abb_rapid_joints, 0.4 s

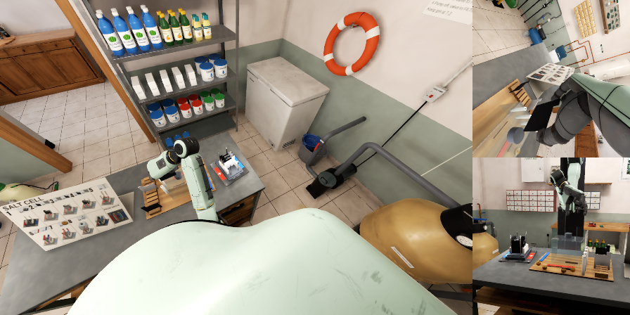R joints 22 15 116 45 -105 -87, 587 -49 289, 47 -6 -88, 20 98 4, 51, tips 20 8 149, 20 103 150, 8 54 79, -13 51 70. Torso joints 831. Base. Camera 84 -48 940, 43 -39 -82, -67 -74 0
MoveAbsJ [22.1,14.6,116.4,45.2,-104.6,-87.2], vmax, fine, tool0;
g_MoveTo 51.0;
Set_thumb [19.8,8.3,148.9];
Set_index [19.6,103.2,150.1];
Set_middle [8.1,53.6,78.9];
Set_ring [-13.3,50.5,69.8];
Set_torso [830.6];
Set_base [0.0,0.0,0.0];

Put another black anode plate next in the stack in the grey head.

MoveAbsJ [34.4,14.2,114.1,48.0,-107.9,-101.6], vmax, fine, tool0;
g_MoveTo 35.9;
Set_thumb [19.9,14.9,148.9];
Set_index [20.4,97.6,150.2];
Set_middle [8.1,53.6,78.8];
Set_ring [-13.3,50.1,70.2];
